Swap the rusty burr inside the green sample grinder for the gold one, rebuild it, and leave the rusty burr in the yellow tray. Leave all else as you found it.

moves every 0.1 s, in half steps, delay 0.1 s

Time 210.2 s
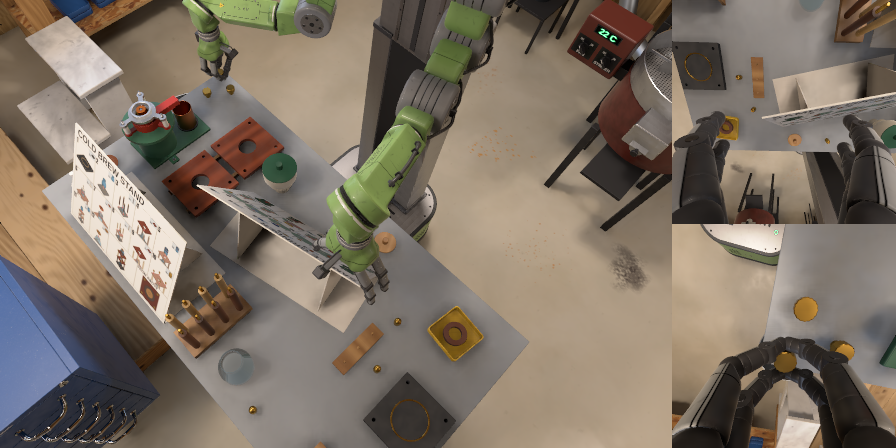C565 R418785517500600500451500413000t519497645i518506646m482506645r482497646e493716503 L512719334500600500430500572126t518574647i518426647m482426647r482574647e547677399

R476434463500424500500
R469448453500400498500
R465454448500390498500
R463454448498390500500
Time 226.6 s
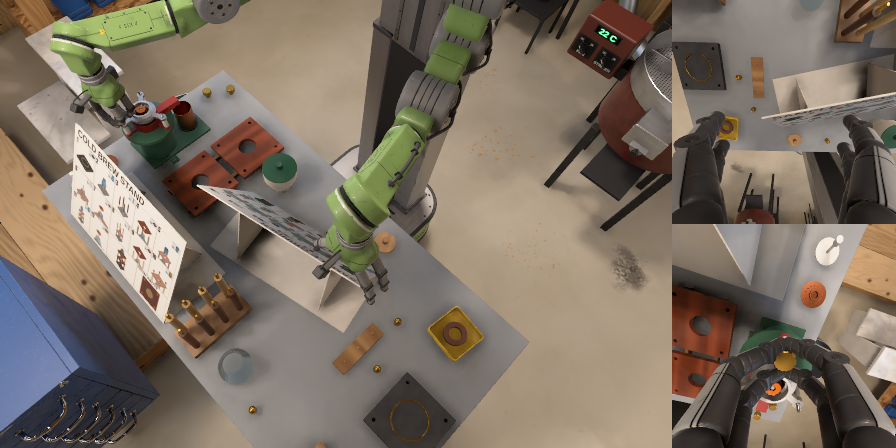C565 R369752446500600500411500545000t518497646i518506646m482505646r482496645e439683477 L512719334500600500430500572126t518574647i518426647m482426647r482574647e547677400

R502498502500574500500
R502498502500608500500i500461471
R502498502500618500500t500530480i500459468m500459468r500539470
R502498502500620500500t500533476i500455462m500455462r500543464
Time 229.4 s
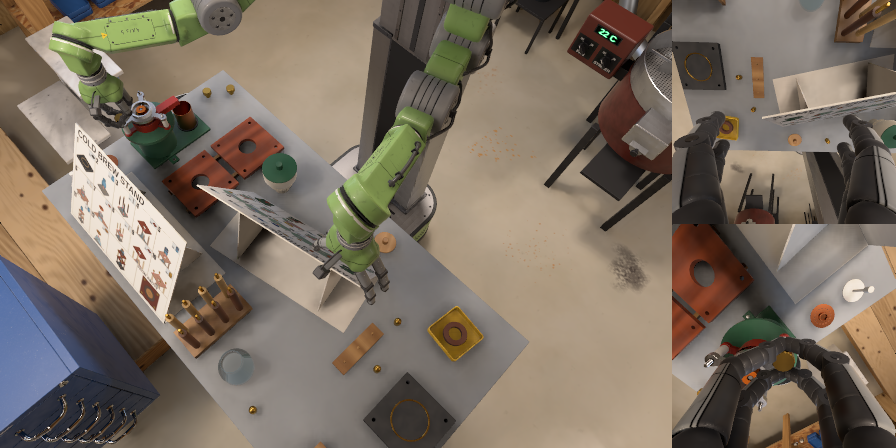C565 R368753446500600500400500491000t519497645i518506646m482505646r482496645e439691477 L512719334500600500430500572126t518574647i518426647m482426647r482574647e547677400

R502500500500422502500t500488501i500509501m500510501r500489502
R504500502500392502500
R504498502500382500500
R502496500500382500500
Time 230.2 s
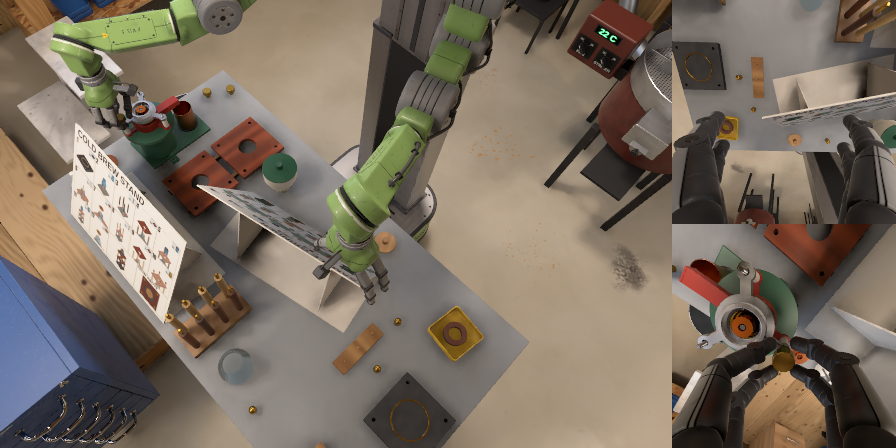C565 R368753446500600500509500400013t519485646i518515647m482514647r482485647e439690477 L512719334500600500430500572126t518574647i518426647m482426647r482574647e547677400

R502498502500382500500
R502498502500382500500
R504498502500382500500
R504498500500382500500
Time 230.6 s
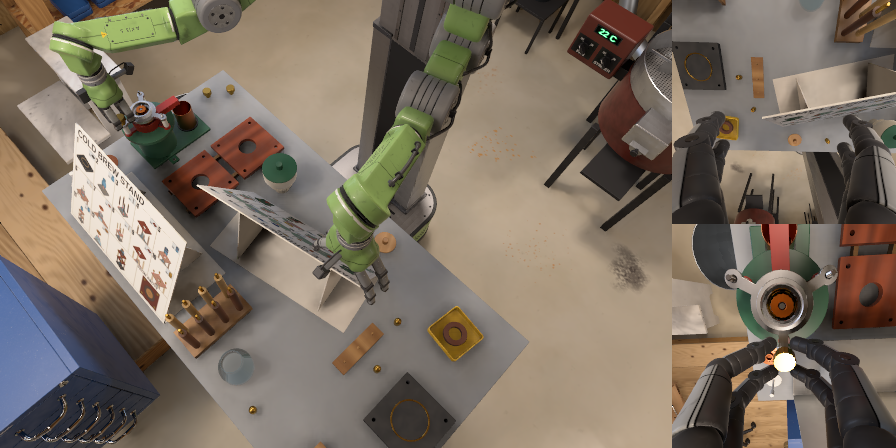C565 R368753446500600500583499444013t519485646i518515647m482514647r482485647e439689478 L512719334500600500430500572126t518574647i518426647m482426647r482574647e547677400

R502498500500382502500
R502498500500382502500
R502498500500382500500
R502498502500382500500
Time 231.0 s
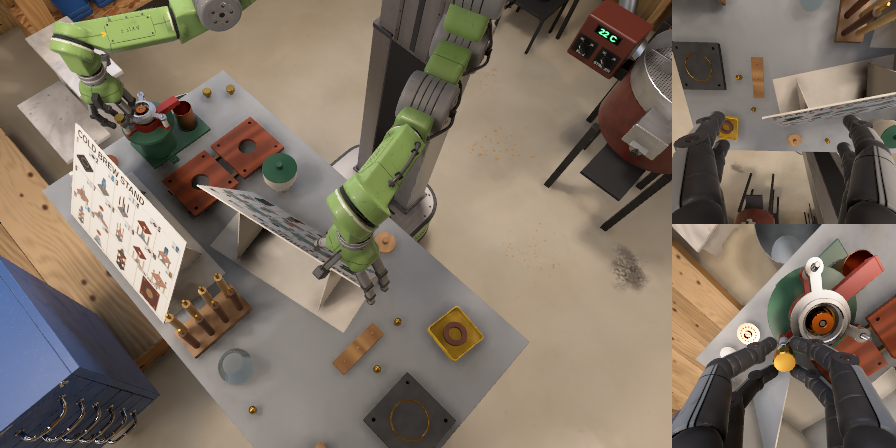C565 R368753446500600500599500517013t519485646i518515647m482514647r482485647e439688477 L512719334500600500430500572126t518574647i518426647m482426647r482574647e547677400

R502496502500382500500
R504498502500382500500
R504498500500380500500
R502498500500382500500
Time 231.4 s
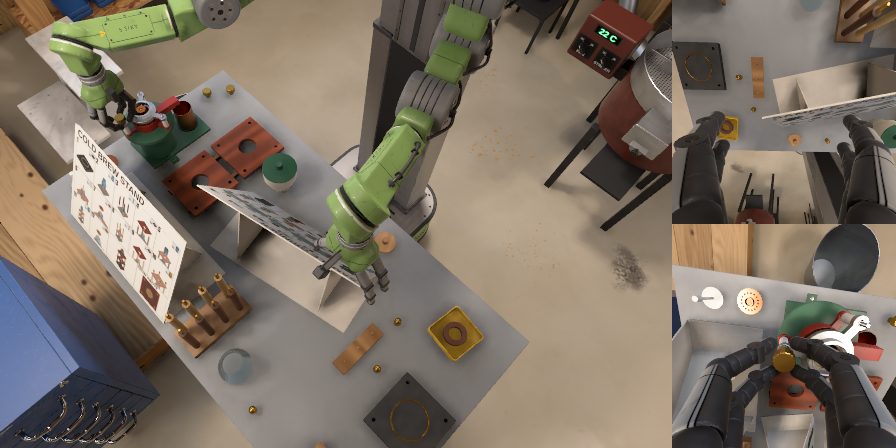C565 R368753446500600500550500587013t519485646i518515647m482514647r482485647e439687477 L512719334500600500430500572126t518574647i518426647m482426647r482574647e547677400

R502498502500382500500
R502498502498382500500t500505500i500495500m500495500r500506500
R504498500498382500500
R502498500500382502500i500495500m500495500
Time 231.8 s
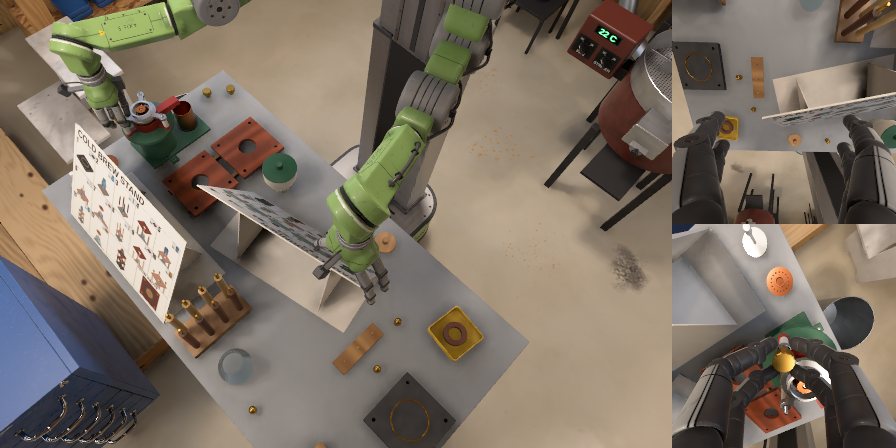C565 R368753446501600500466500594010t519487646i518513647m482513647r482487647e439685477 L512719334500600500430500572126t518574647i518426647m482426647r482574647e547677400

R502498502500382502500t500505500i500494500m500495500r500506500
R502498502500408500500i500495500m500495500r500506500
R502498502500454500500t500505500i500495500m500495500r500501499
Rt500506497i500489495m500490495r500512494
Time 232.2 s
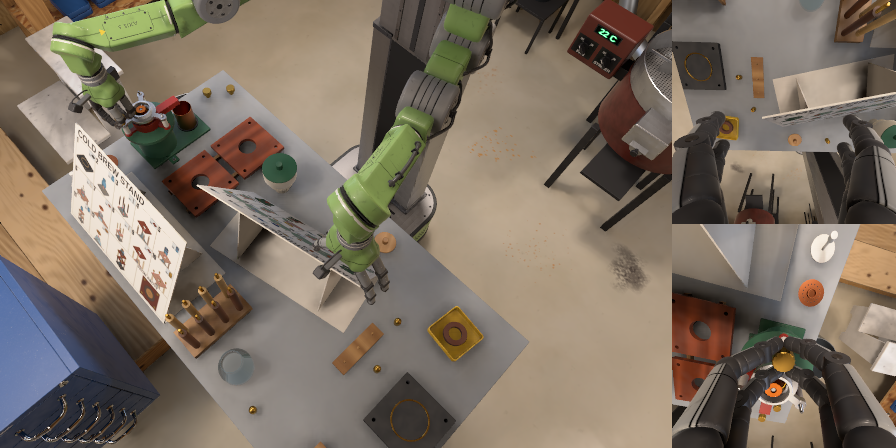C565 R368753446500600500411500545000t519493647i518507647m482507647r482492648e439683477 L512719334500600500430500572126t518574647i518426647m482426647r482574647e547677400

Rt500522488i500468480m500469480r500533479
Rt500529481i500459469m500461470r500542470
R502496500500500500500t500527482i500461471r500540471
R502496500500508500500m500462472
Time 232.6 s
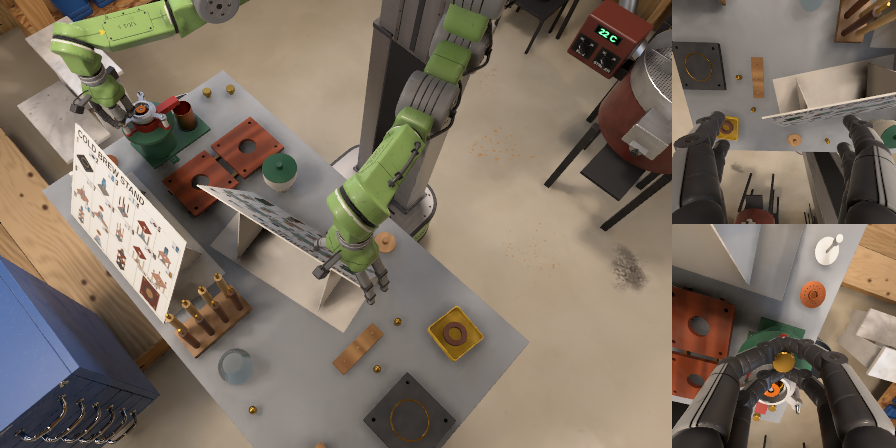C565 R368753446500600500411500545000t519495645i518505646m482505646r482496646e439683477 L512719334500600500430500572126t518574647i518426647m482426647r482574647e547677400

R502496500500550500500
R502496500500594500500
R502498500500614500500t499527481i500460468m500460469r500540469
R502498500500618500500t499530478i500456462m500457463r500543463
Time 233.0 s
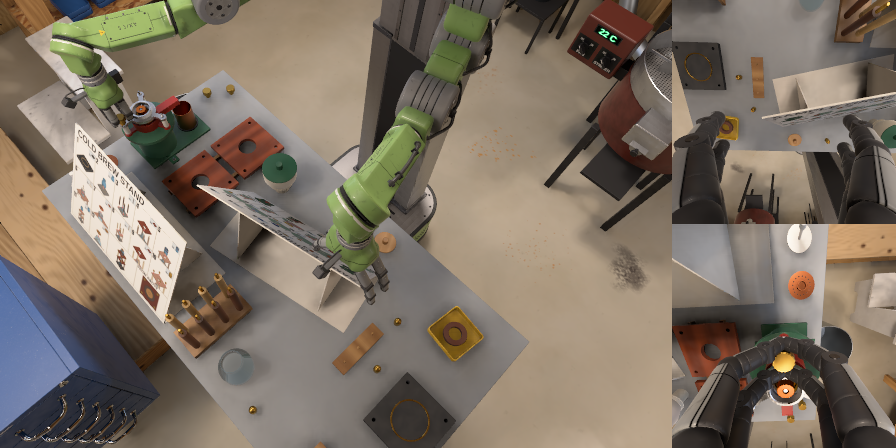C565 R368753446500600500440500580000t519496645i518505646m482505646r482496646e439683477 L512719334500600500430500572126t518574647i518426647m482426647r482574647e547677400

R502496500500620502500t499533475i500453457m500453458r500546458
R502496500500620502500t500534473i500452454m500452455r500548455
R502496500500620500500
R502496502500620500500r500547455
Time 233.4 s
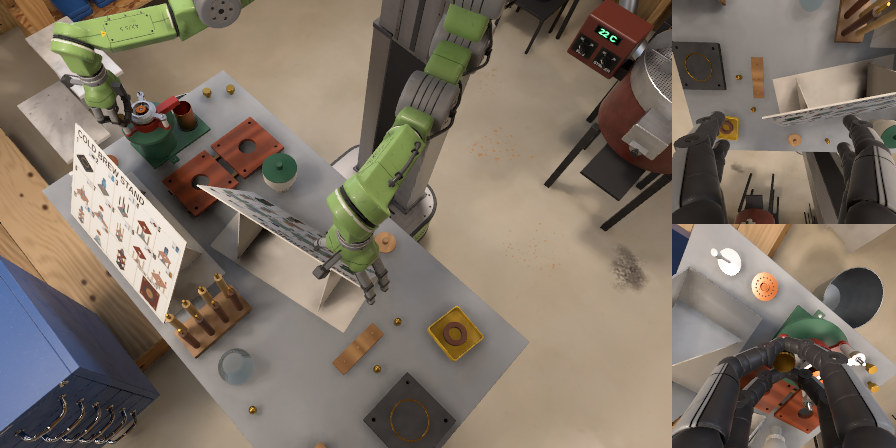C565 R368753446500600500535500594000t519496645i518505646m482505646r482496645e439686477 L512719334500600500430500572126t518574647i518426647m482426647r482574647e547677400

R502496502500620500500
R502498502500620500500
R502496502500620500500
R502496502500620500500
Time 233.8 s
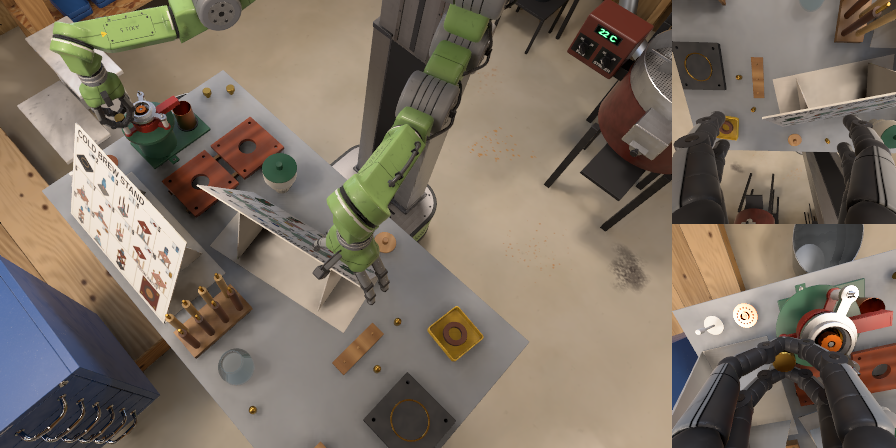C565 R368753446500600500595500532000t519496645i518505646m482505646r482496645e439688478 L512719334500600500430500572126t518574647i518426647m482426647r482574647e547677400

R502498500500618500500
R502496500500618500500
R502496500500620500500
R502498502500620500500
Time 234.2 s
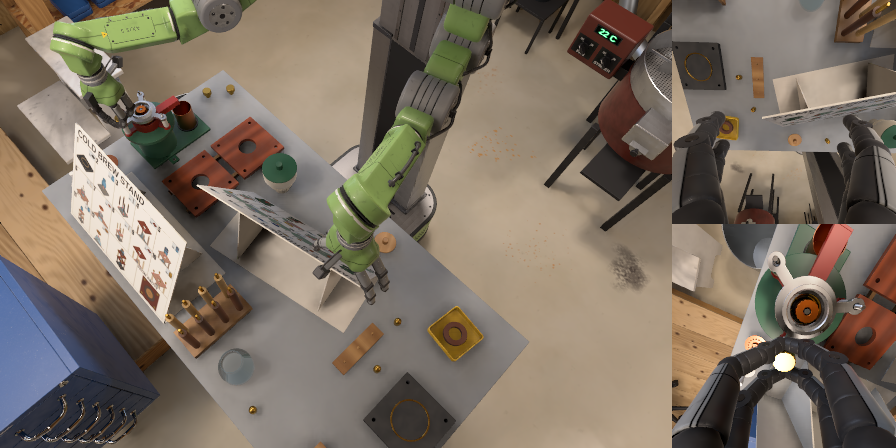C565 R368753446500600500585500447000t519496645i518505646m482505646r482496645e439689478 L512719334500600500430500572126t518574647i518426647m482426647r482574647e547677400

R502498502500620500500
R502498500500620500500
R502496500500620500500
R502496502500620500500
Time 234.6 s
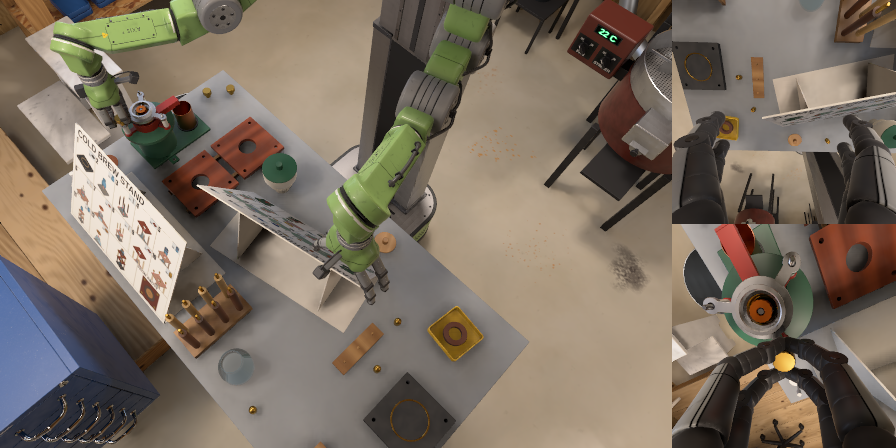C565 R368753446500600500524500403000t519496645i518505646m482505646r482496645e439690477 L512719334500600500430500572126t518574647i518426647m482426647r482574647e547677400

R502498502500620500500
R502498500500620500500
R502496500500618500500
R502496502500618500500
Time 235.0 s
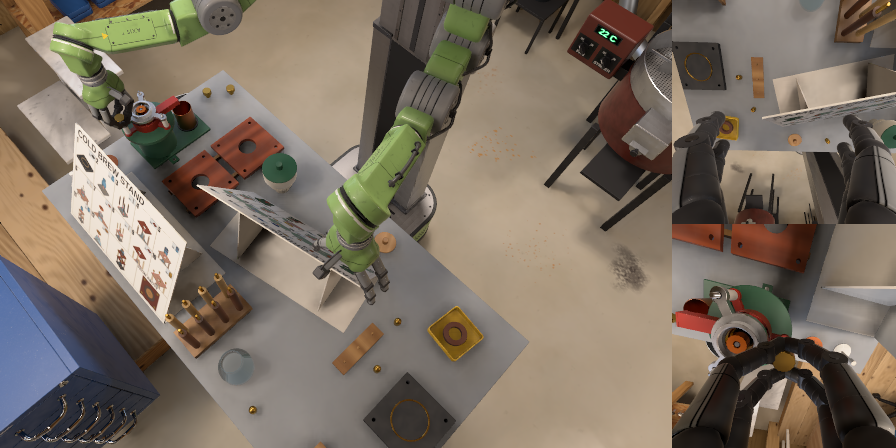C565 R368753446500600500432500427000t519496645i518505646m482505646r482496645e439691477 L512719334500600500430500572126t518574647i518426647m482426647r482574647e547677400

R502498502500620500500
R502498500500612502500t499533474i500452455m500453456r500547456
R502496500500566502500t499525483i500462470m500462471r500537471
R502498502500508500500t499505496i500486491m500486492r500512492
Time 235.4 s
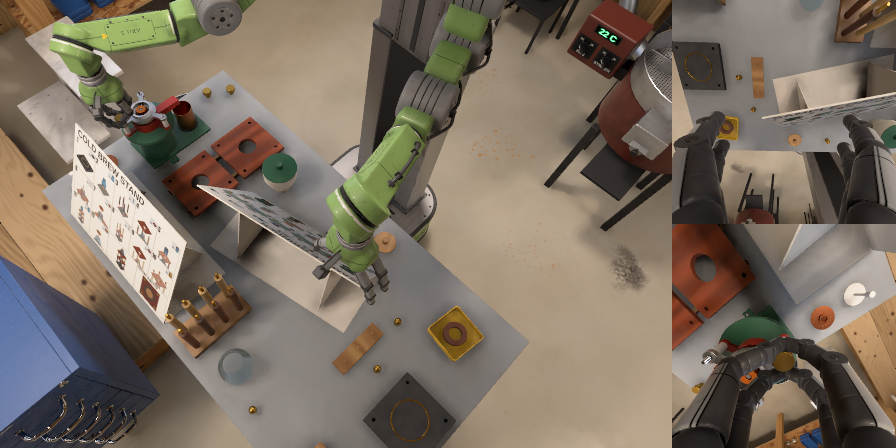C565 R368753446500600501401500489000t519496645i518505646m482505646r482496645e439691477 L512719334500600500430500572126t518574647i518426647m482426647r482574647e547677400

R502498502500446500500t500491502i500507500m500507501r500491501
R504498500500402500500t500489502i500510501m500510501r500489501
R504498502500384500500t500491502
R504498502500382500500
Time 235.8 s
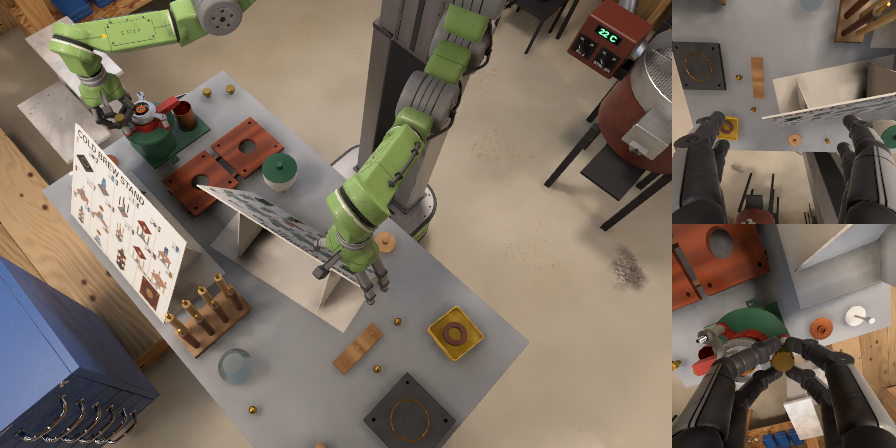C565 R368753446500600500416500446007t519488646i518511646m482511646r482489646e439691477 L512719334500600500430500572126t518574647i518426647m482426647r482574647e547677400

R504498502500380500500
R502498500500380500500i500501500
R502498500500380500500
R504498500500380500500
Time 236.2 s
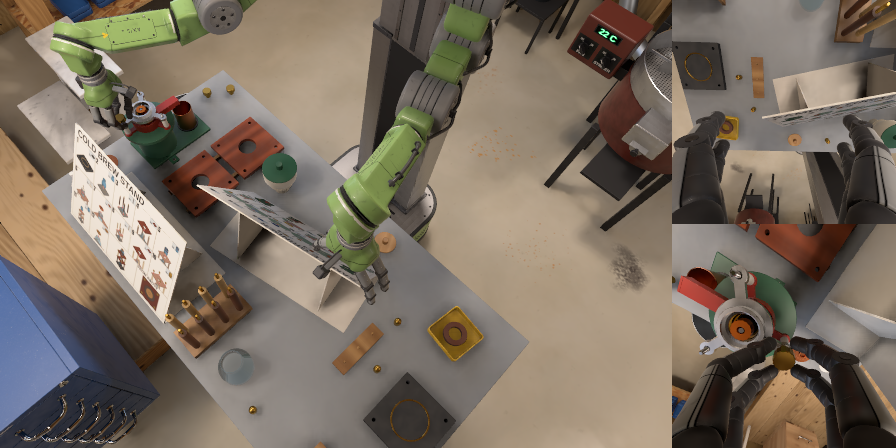C565 R368753446500600500500500400014t519485647i518515647m482515647r482485647e439690477 L512719334500600500430500572126t518574647i518426647m482426647r482574647e547677400

R504498502500380500500
R502498502500380500500
R502498502500380500500
R502498502500380500500
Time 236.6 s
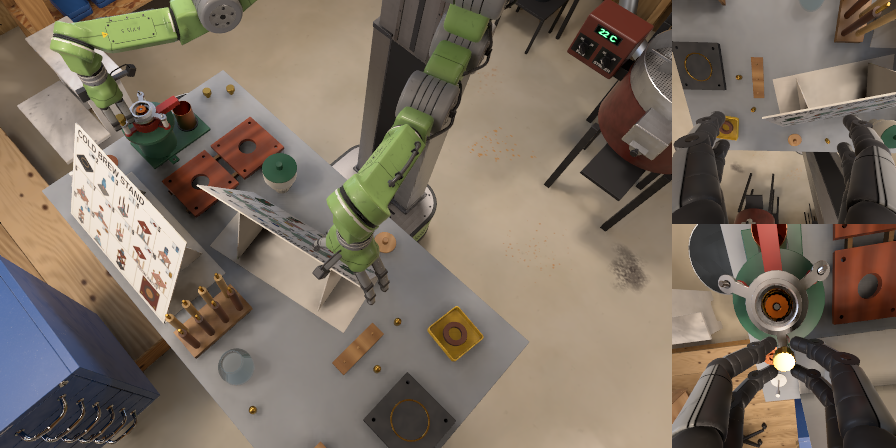C565 R368753446500600500578500437014t519485647i518515647m482515647r482485647e439689478 L512719334500600500430500572126t518574647i518426647m482426647r482574647e547677400

R502498500500380500500
R502498500500382500500
R504498500500380500500
R504498502500380500500
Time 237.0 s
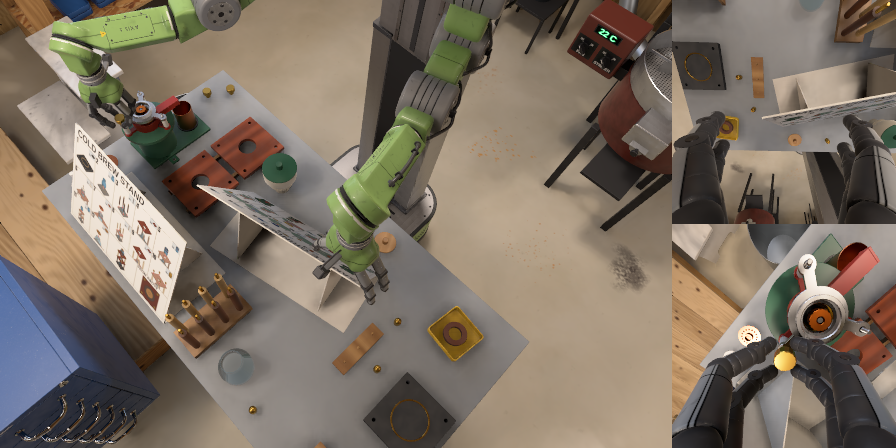C565 R368753446501600500598499520014t519485647i518515647m482515647r482485647e439688477 L512719334500600500430500572126t518574647i518426647m482426647r482574647e547677400

R502498502500380502500
R502498502500380502500
R504498500500380500500
R502498500500382500500t500503500i500497500m500497500r500503500
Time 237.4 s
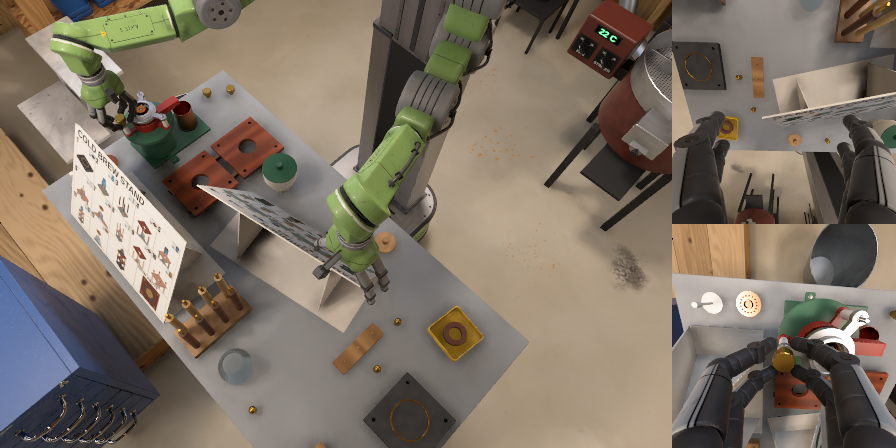C565 R368753446500600500556500583014t519485647i518515647m482515647r482485647e439687477 L512719334500600500430500572126t518574647i518426647m482426647r482574647e547677400

R502498500500380500500t500506500i500495500m500495500r500505500
R502498502500380500500i500495500m500495500r500505500
R502496502500380500500t500506500i500494500m500494500r500505500e498496500
R504498502500388500500t500506500i500494500m500494500r500505500
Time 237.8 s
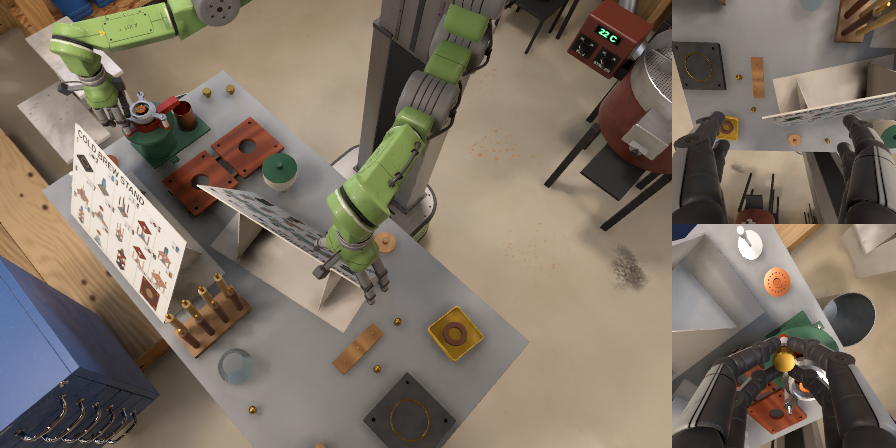C565 R368753446500600501460500592003t519491647i518510647m482510647r482490647e439685477 L512719334500600500430500572126t518574647i518426647m482426647r482574647e547677400

R502498500498430500500i500494500m500494500r500505500
R502498500498474500500t500502499i500498499m500498499
Rt500516491i500476487m500477487r500523488
Rt500528482i500461472m500462473r500538473
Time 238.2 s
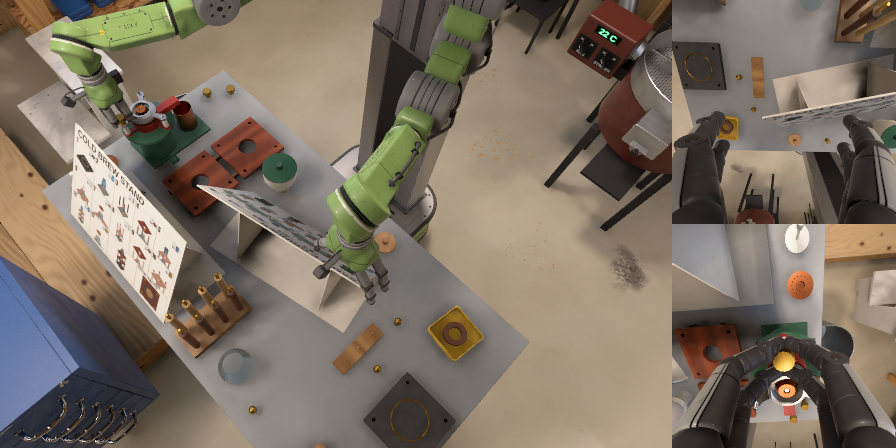C565 R368753446500600500434500575000t519495646i518507647m482506646r482494647e439685477 L512719334500600500430500572126t518574647i518426647m482426647r482574647e547677400

Rt500529481i500460470m500460470r500539470
Ri500460470m500462471
R502498500500528500500t499530479i500457466m500460468r500541467
R502498500500574500500t499533475i500454460m500456462r500544461
R502498500500608500500
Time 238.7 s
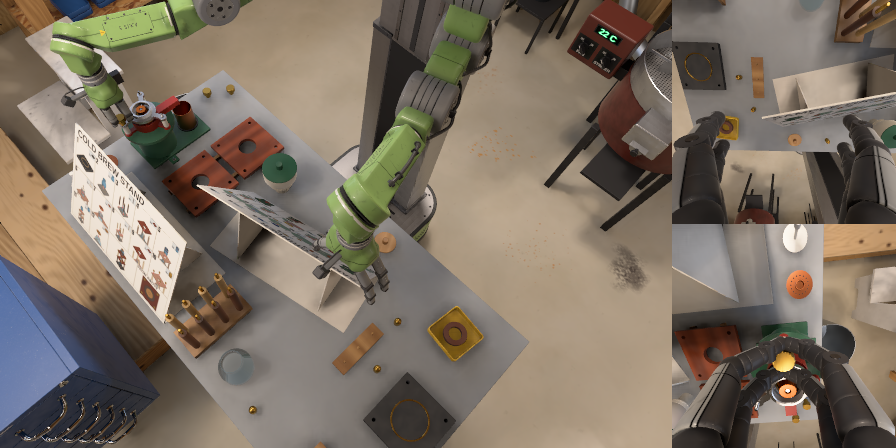C565 R368753446500600500446500584000t519497646i518505646m482504645r482495646e439685477 L512719334500600500430500572126t518574647i518426647m482426647r482574647e547677400

R502498500500620500500t500535472i500451454m500454456r500547456
R502498500500620500500t500536471m500453455r500547455
R502498502502620500500
R502496502502622500500t499535472
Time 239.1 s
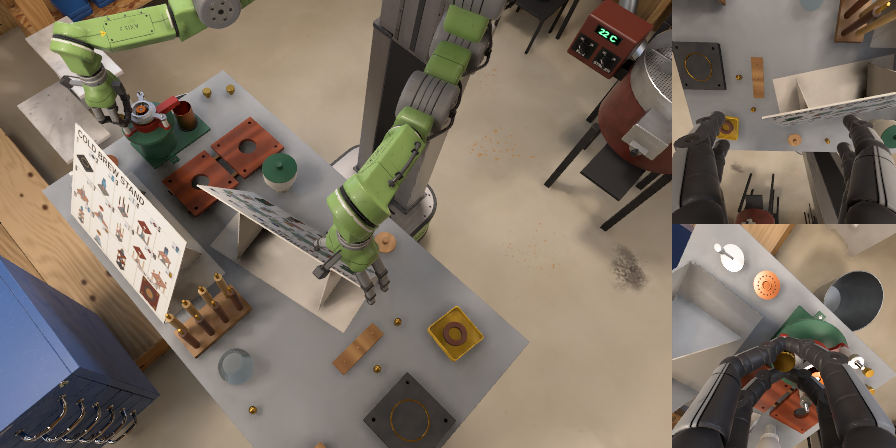C565 R368753446500600500519500598000t519497645i518506646m482504645r482495646e439687477 L512719334500600500430500572126t518574647i518426647m482426647r482574647e547677400

R502498500500622500500
R502498500500620500500
R502498502500620500500
R502498502500620500500
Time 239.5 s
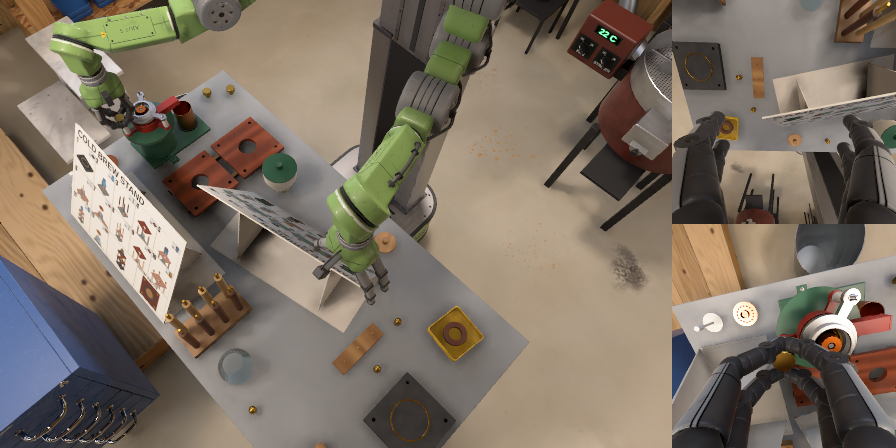C565 R368753446501600500588500547000t519497645i518506646m482504645r482495646e439688477 L512719334500600500430500572126t518574647i518426647m482426647r482574647e547677400

R502498502500622500500
R502498500500622500500
R502498500500620500500
R502498502500620500500
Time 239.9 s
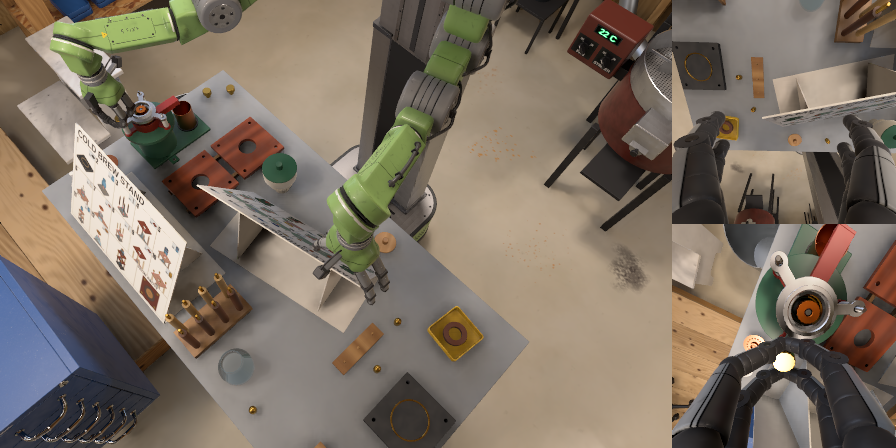C565 R368753446500600500587500450000t519497645i518506646m482504645r482495646e439690478 L512719334500600500430500572126t518574647i518426647m482426647r482574647e547677400

R502498502500622500500
R502498502500622500500
R502498500500620500500
R502498500500620500500
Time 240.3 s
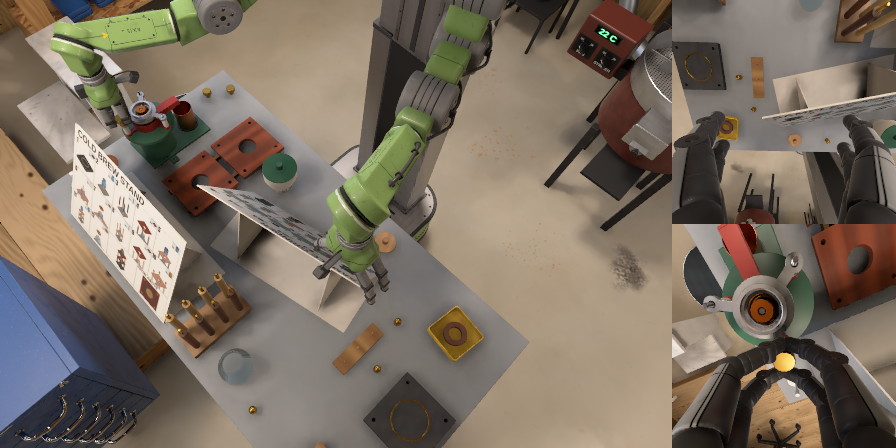C565 R368753446500600500515500401000t519497645i518506646m482504645r482495646e439691478 L512719334500600500430500572126t518574647i518426647m482426647r482574647e547677400

R502498500500622500500
R502498502500622500500
R502500502500620500500
R502500502500594500500
